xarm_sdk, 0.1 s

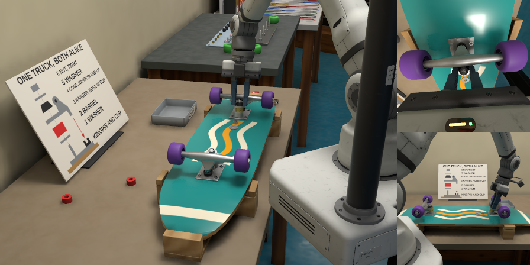R 557 59 941, -19 17 -97, -64 -77 -1, 23. Base. Camera -651 718 1489, 83 -36 -43, -41 -91 -3
arm.set_servo_cartesian([557.4, 58.6, 941.5, -179.6, 14.9, -39.8])
arm.set_gripper_position(175)
base.move(0.0, 0.0, 0.0)

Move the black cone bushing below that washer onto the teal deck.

arm.set_servo_cartesian([557.2, 58.5, 941.2, -179.6, 14.9, -39.8])
arm.set_gripper_position(112)
base.move(-0.1, 0.0, 0.0)
